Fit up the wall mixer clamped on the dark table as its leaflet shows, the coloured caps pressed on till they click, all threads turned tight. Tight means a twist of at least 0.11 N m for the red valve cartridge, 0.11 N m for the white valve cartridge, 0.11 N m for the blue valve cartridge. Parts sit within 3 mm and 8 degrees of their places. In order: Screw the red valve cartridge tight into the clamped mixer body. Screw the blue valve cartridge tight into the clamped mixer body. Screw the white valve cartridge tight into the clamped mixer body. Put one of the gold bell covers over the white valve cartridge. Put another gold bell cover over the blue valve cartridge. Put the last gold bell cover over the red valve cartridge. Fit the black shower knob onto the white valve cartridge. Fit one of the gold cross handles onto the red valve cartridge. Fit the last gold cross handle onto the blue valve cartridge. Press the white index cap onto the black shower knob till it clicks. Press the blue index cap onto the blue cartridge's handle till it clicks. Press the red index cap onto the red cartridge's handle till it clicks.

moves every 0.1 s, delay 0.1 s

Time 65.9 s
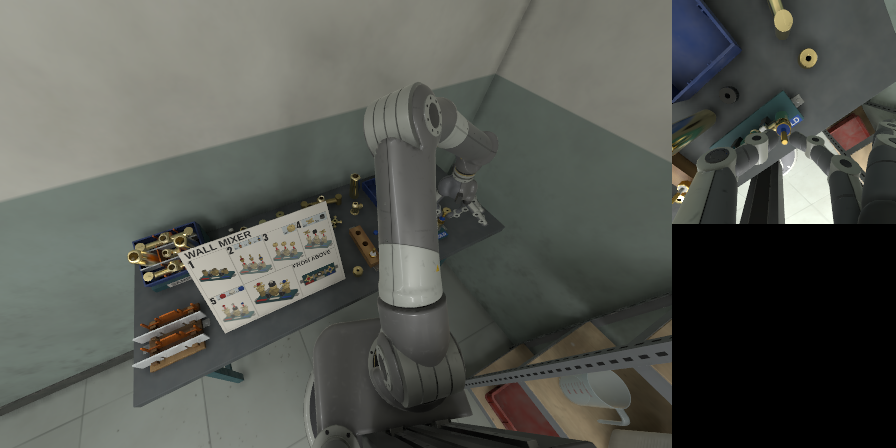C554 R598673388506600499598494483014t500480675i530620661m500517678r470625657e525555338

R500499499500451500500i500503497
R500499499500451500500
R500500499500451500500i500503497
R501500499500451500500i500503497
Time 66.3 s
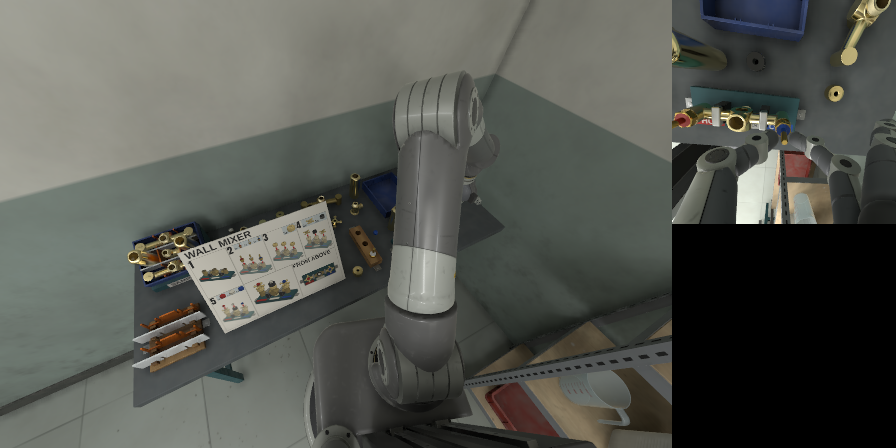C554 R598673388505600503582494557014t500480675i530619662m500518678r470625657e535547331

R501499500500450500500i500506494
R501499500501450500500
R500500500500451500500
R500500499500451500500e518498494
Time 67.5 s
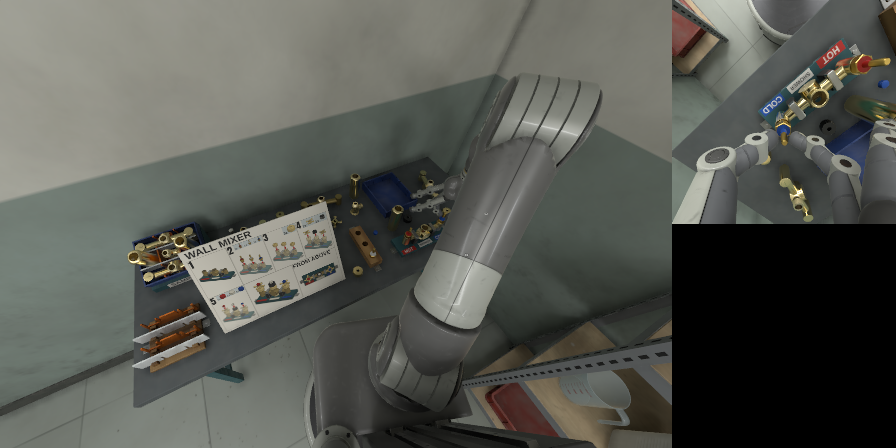C554 R599673388495600502403494523013t500481675i530619662m500517678r470625657e561544320

R500500501500460500500t500504500m500495500
R500500500500471500500t500504500m500500501e504503500
R500500500500484500500t500499500m500499499
Rt500505498i500504496m500488495r500497503
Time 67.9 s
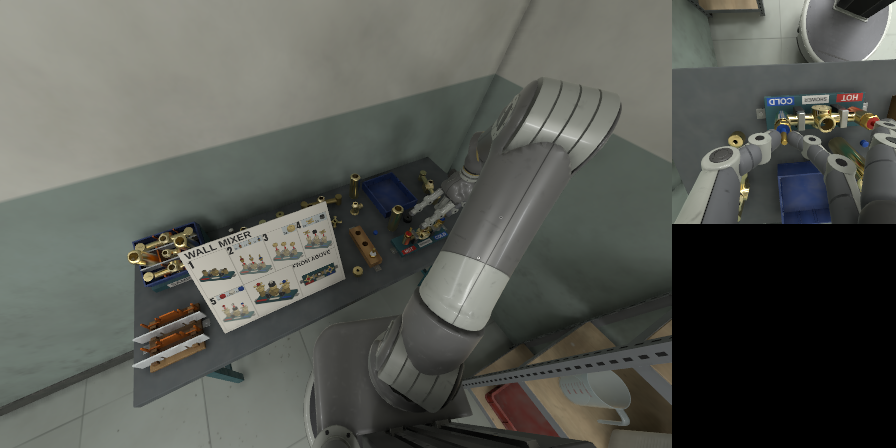C554 R599673388495600498407494463006t500485676i530619662m500514679r470625657e565545319

Rt500512494i500501500m500477489r500493506
Rt500517492i500497503m500471485r500493506
R500500500500502500500i500494505m500473486r500492506
R500499500500512500500t500517492i500492506m500473486r500492506
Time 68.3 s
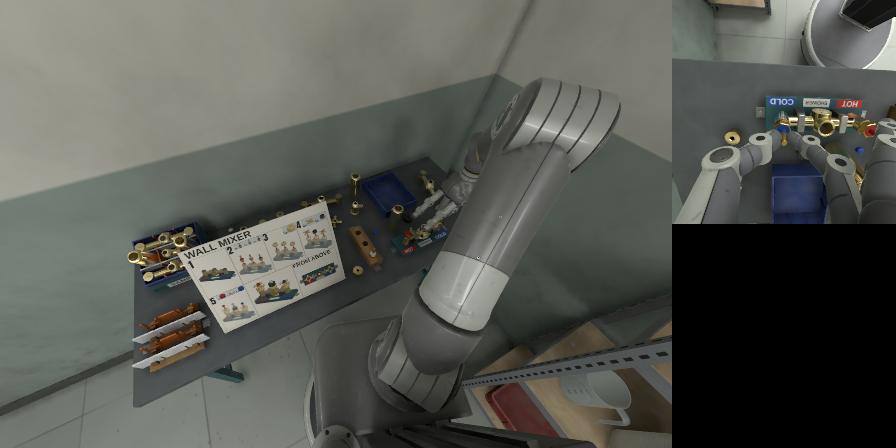C554 R599673388495600498409494459003t500486675i530618663m500512678r470619662e565545319

R500499500500524500500i500493505r500492506
R500500500500536500500i500496503r500492505
R500500499500546500500r500492505
R500499499500549500500i500501499r500492505
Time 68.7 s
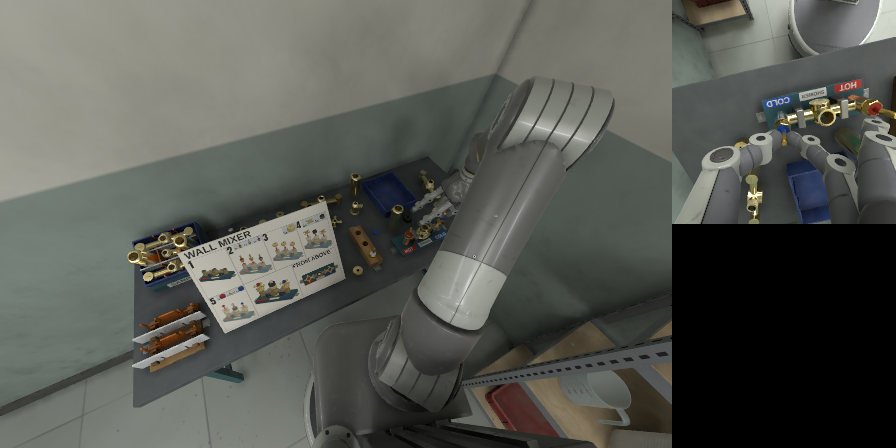C554 R599673388494600500401494492002t500486675i530608671m500512677r470610668e563545320

R500499499500549500500r500492505
R500500499500550500500
R500500499500550500500i500497502
R500499499500550500500i500495503e480499507
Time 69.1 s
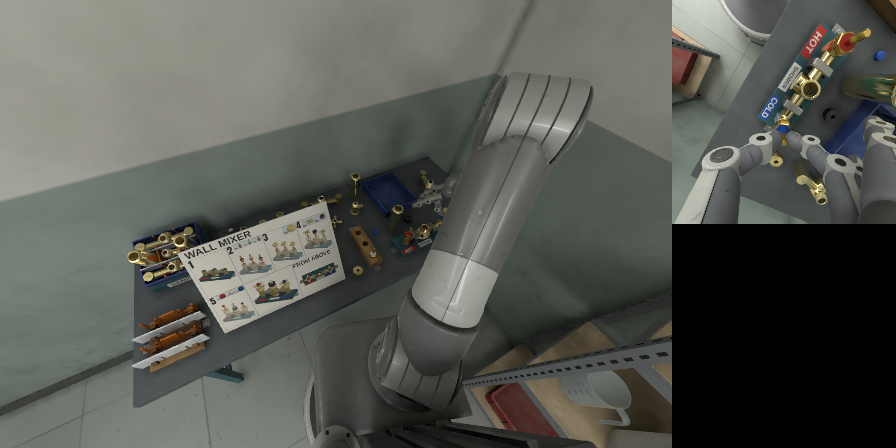C554 R598673388495600504423494563002t500486675i530608670m500512677r470601674e557543321

R500500499500549500500
R500500500500549500500
R500499499500550500500
R500500499500550500500i500498501
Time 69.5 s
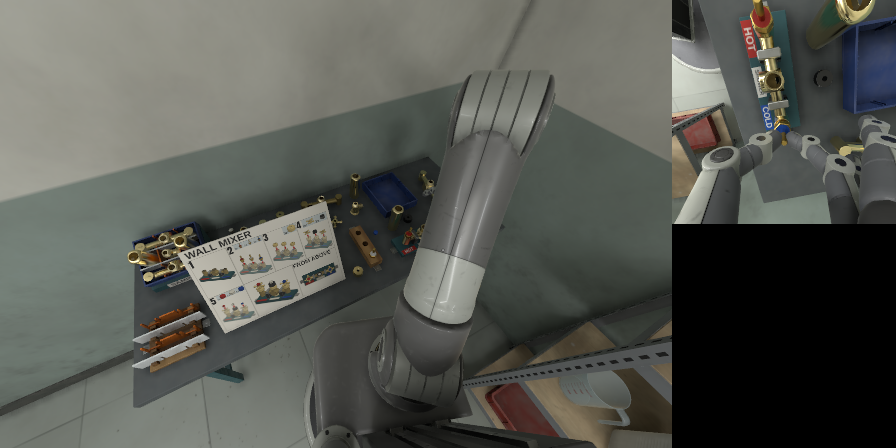C554 R599673388499600506488494599002t500486675i530603673m500512678r470600675e549543324

R500500500499549500500
R500500499499549500500
R500500499500549500500i500498501e475509513
R500500499500550500500
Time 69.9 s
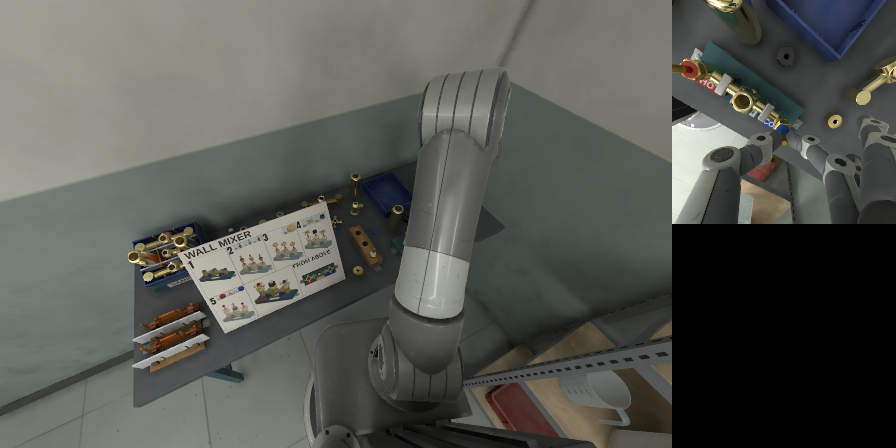C554 R598673388503600505560494580002t500486675i530602674m500512678r470599675e540545329

R500500499500550500500
R500500499500549500500
R500500499499549500500
R500500499499550500500
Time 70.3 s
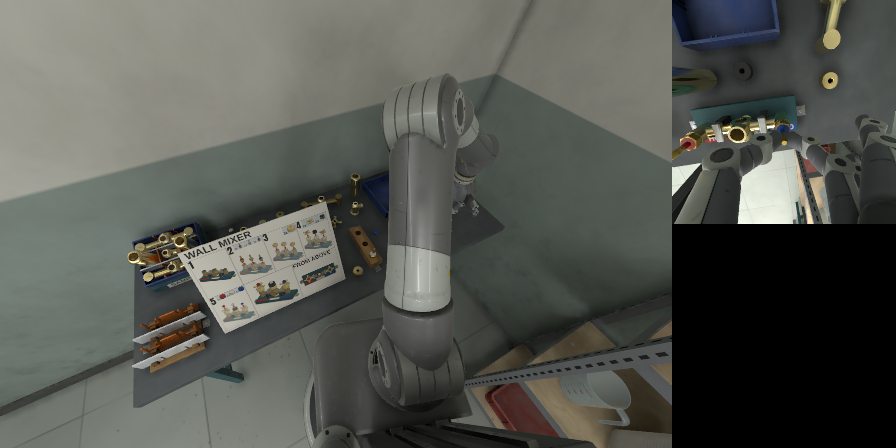C554 R598673388506600502599494515002t500486675i530601674m500512677r470599675e529551335

R500500499500550500500
R500500499500549500500
R500500499500549501500e484525516
R500500499500550501500
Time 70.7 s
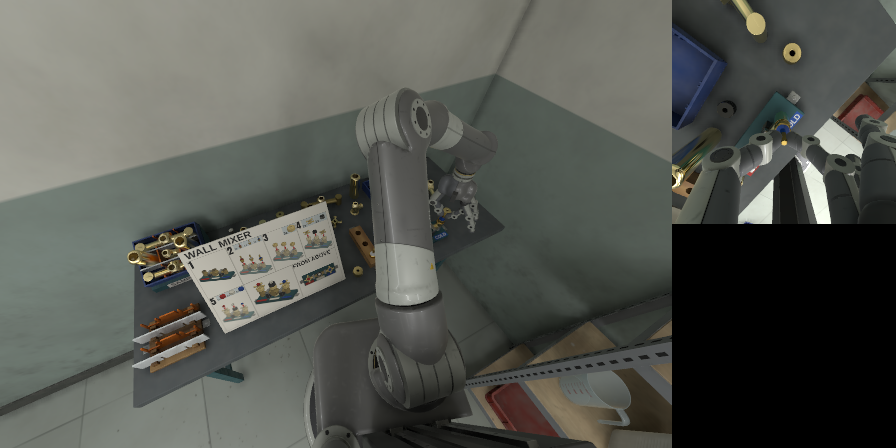C554 R598673388505600497582494443002t500486675i530601674m500512678r470599675e521560342

R500500499499550500500
R500500499499550500500
R500500499500548500500
R500500499500539500500
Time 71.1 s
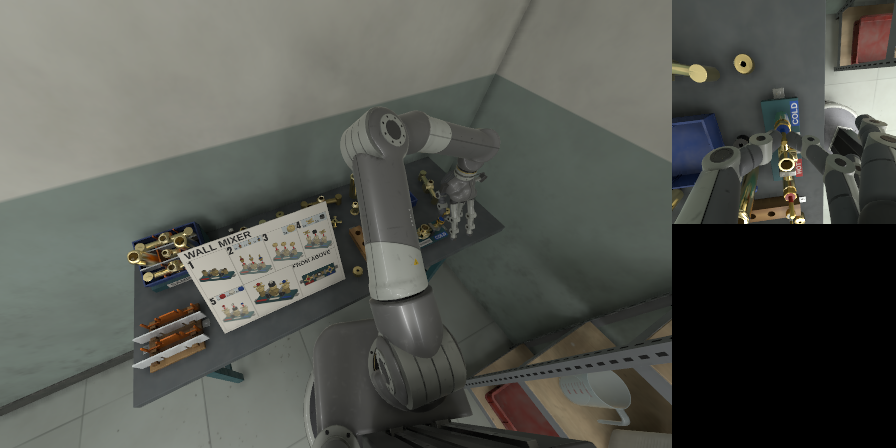C554 R598673388501600494518494402002t500486675i530601674m500512677r470599675e516571348

R500500499500530501500t500513494i500499500m500479490
R500500499500518501500t500504498m500493497
R500500499500509500500t500499500i500501500m500501500
Rt500498500m500502500
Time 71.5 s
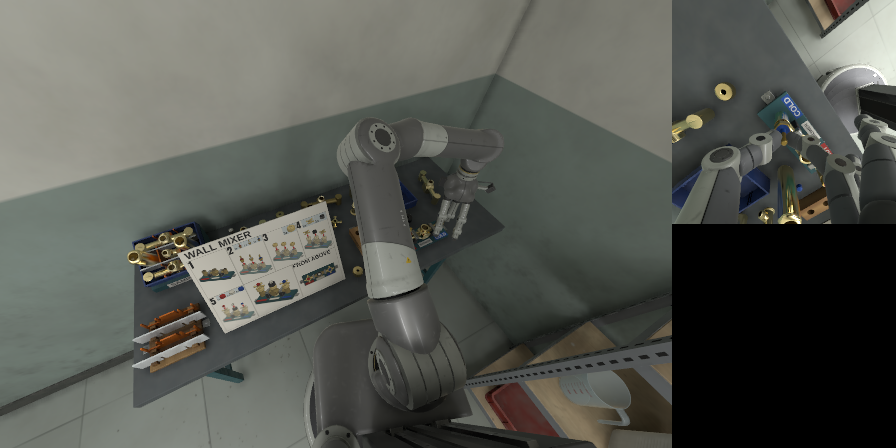C554 R599673388498600494472494404003t500485675i530599674m500512678r470599675e514577351

Rt500497500m500503500
Ri500499500
R500500500
R500500500500498500500
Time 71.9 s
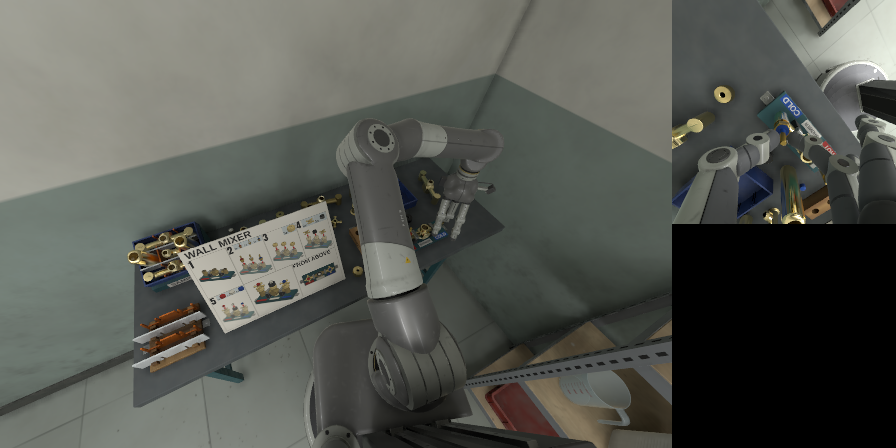C554 R599673388498600494469494405010t500482675i530600675m500515678r470599675e514578351

R500500500500488500500i500510494m500502500r500509494
R500500500500476500500t500499500i500516490r500514491
R500499500500464500500t500499501i500516489m500502500r500516490
R499500500500455500500i500513490r500515489
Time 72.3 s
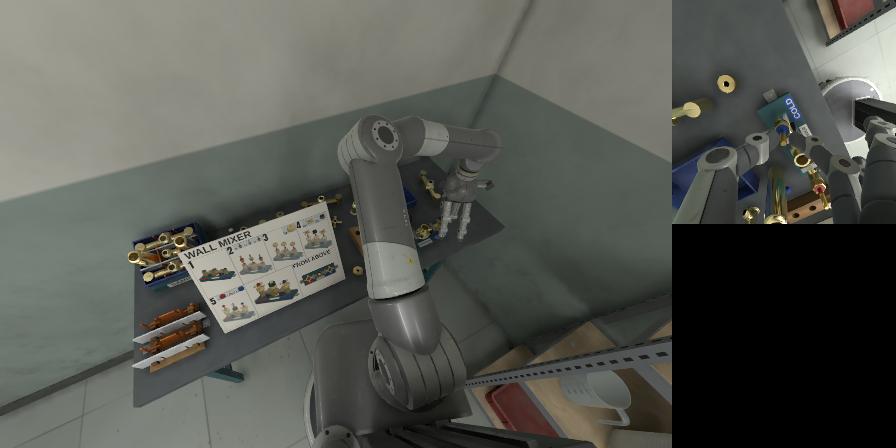C554 R599674388500600494495494400012t500481675i530612667m500517678r470610669e515575350

R499500500500451500500i500510492r500511491
R499499500500450500500t500499500r500505496
R500499499500450500500i500504497r500505496e509478487
R500500499501451500500r500505496
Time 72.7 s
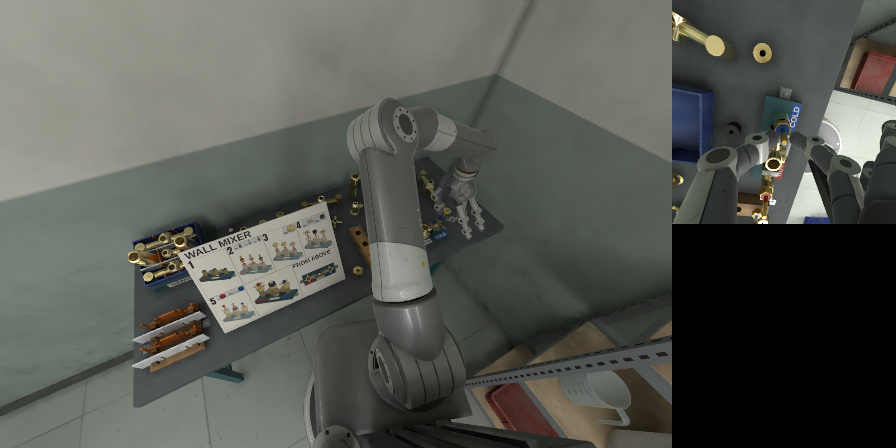C554 R598673388504600495565494424014t500480676i530624658m500518678r470620661e519565345

R499500500501451500500r500503497
R500499499500451500500
R500499499500450500500
R500500500500450500500
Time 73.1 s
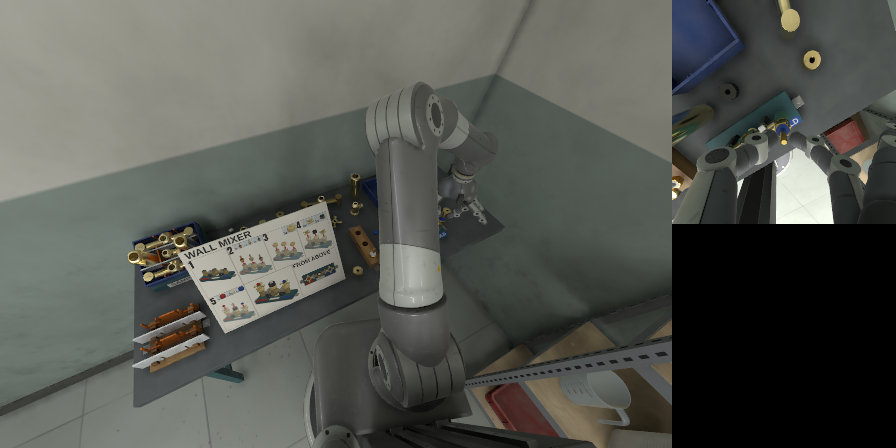C554 R598673388506600499599494490015t500480676i530624657m500518678r470624657e525555338

R500500499500451500500
R500499499500451500500
R500499499500451500500
R501500500500451500500
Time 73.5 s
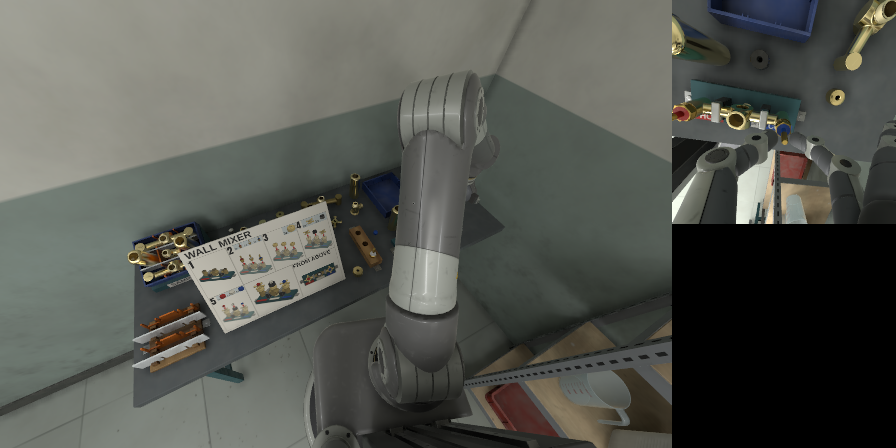C554 R598673388505600504578494562015t500480676i530624658m500518678r470624657e535548332

R501500500501451500500e520493489
R501500500501451500500
R500499499500450500500
R501499500500450500500
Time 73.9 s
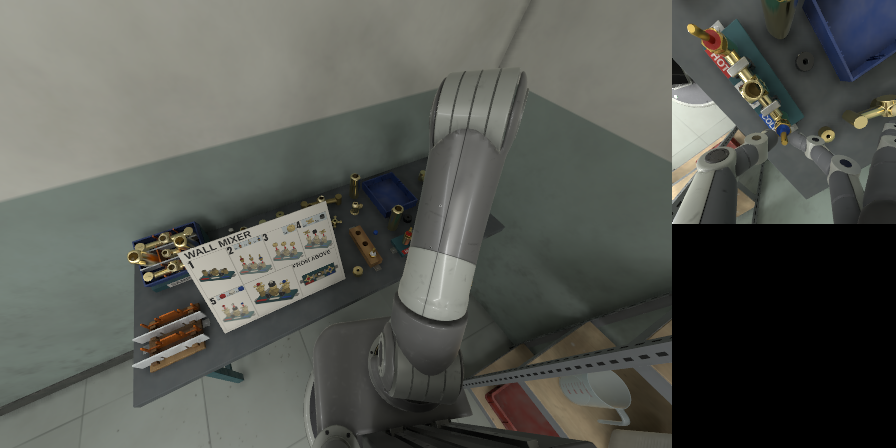C554 R598673388501600506513494599015t500480676i530624658m500518678r470624657e544544326

R501500500500451500500
R500500500500451500500
R500500500500451500500
R501500500500450500500
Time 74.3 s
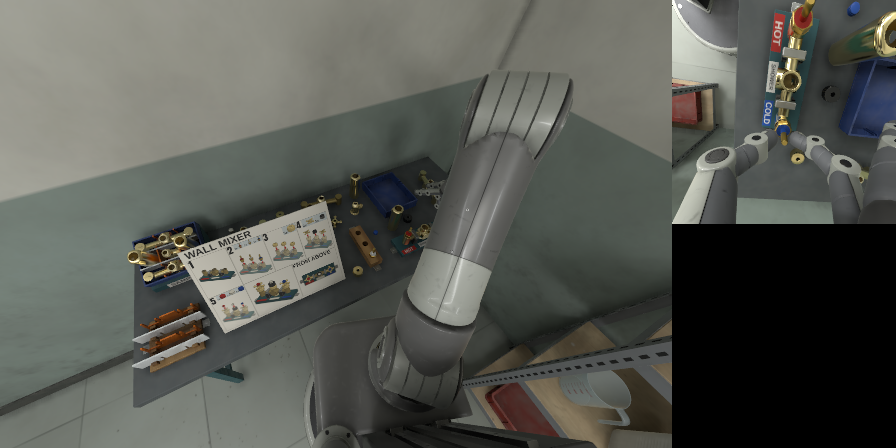C554 R598673388497600505440494580015t500480676i530624658m500518678r470624657e554543322

R501500500500450500500
R500500501500451500500t500504500m500496500
R500500501500451500500t500505500
R500500500500452500500m500495500e510504500
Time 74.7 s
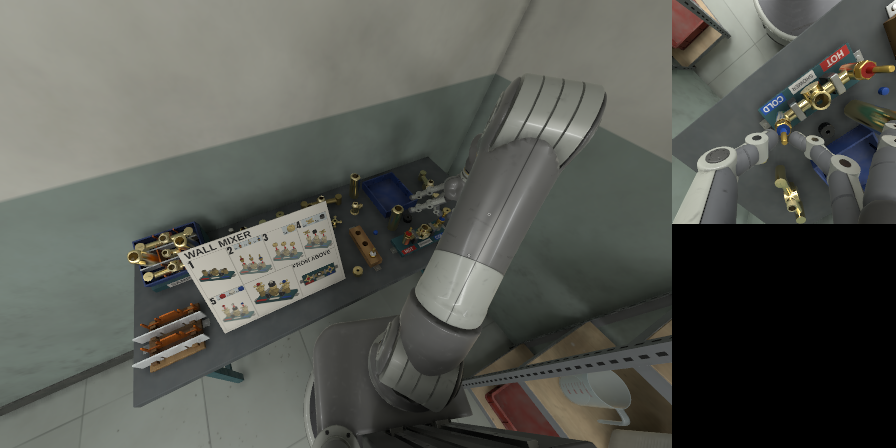C554 R599673388494600501401494516011t500481676i530624658m500516678r470624657e561544320

R500500500500460500500t500505500m500495500
R499500501500471500500t500505500m500499500
R500500500500485500500t500503499m500495498
R499501500500495500500t500509496i500497502m500484493r500495505
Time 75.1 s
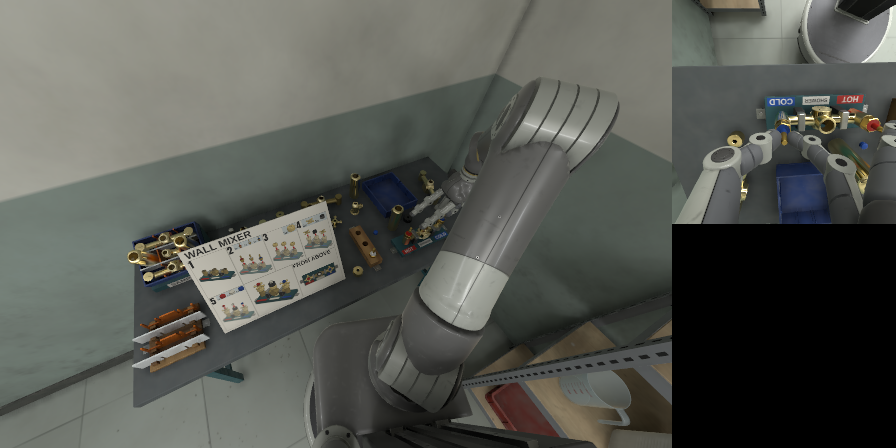C554 R599673388494600498407494462006t500485676i530624658m500514679r470624657e565545320

Rt500515492i500494505m500474487r500493506
R500500500t500518491i500491507m500472485r500493506
R500500500500503500500t500518491i500493505r500492506
R500499500500512500500i500495503m500472486r500492506
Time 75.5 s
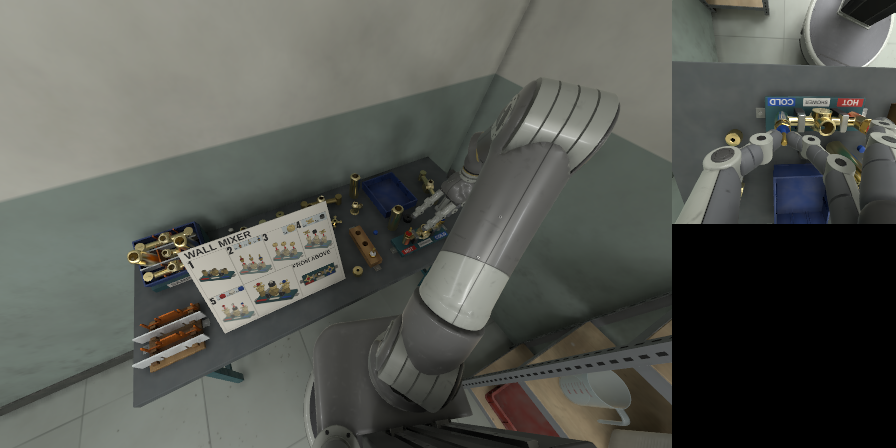C554 R599673388494600498408494461002t500486675i530613667m500512678r470618663e565545320

R500499500500524500500i500499501r500492506
R500500500500536500500i500501499r500492505
R500500499500545500500r500492505
R500499500500549500500
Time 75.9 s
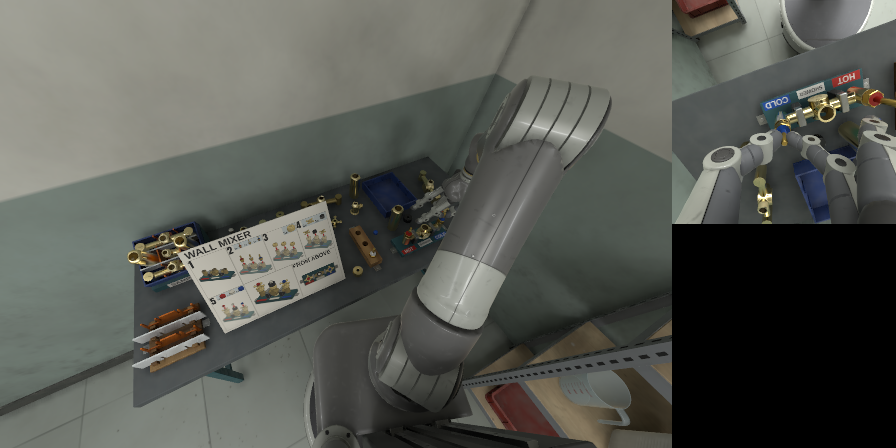C554 R599673388494600500400494503002t500486675i530605672m500512678r470607670e563545320

R500499500500550500500r500494503
R500500499500550500500
R500500500500550500500i500505497r500496502
R500499500500550500500r500496502
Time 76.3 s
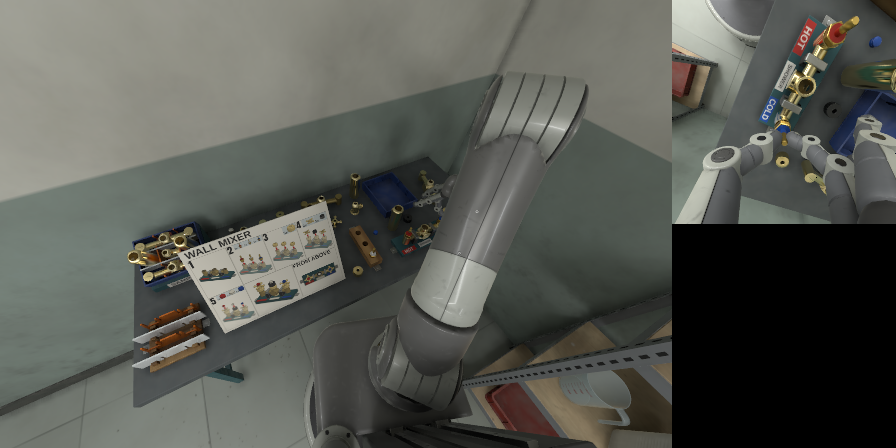C554 R599673388496600505431494572002t500486675i530603674m500512678r470600674e557543321

R500500500500549500500e479500508
R500500500500549500500
R500500500500550500500r500497501
R500500500500550500500
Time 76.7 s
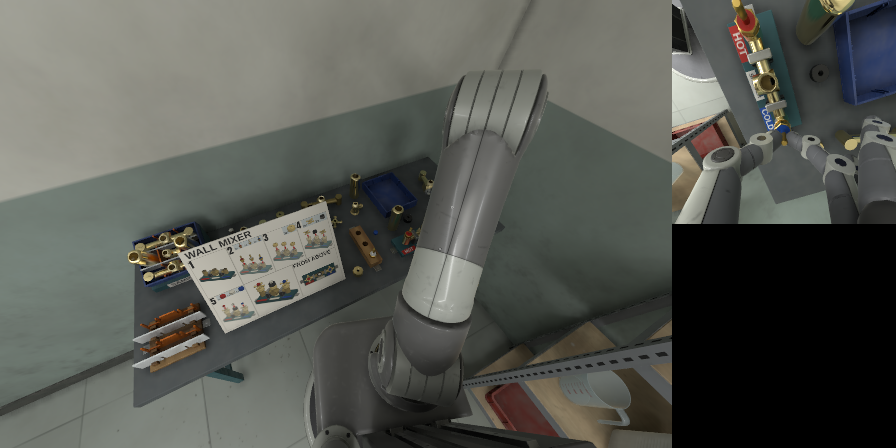C554 R598674388500600506500494600002t500486675i530607671m500512678r470597675e549543325

R500500500499549500500
R500500499499549500500
R500500499500550500500
R500500499500550500500e475512514
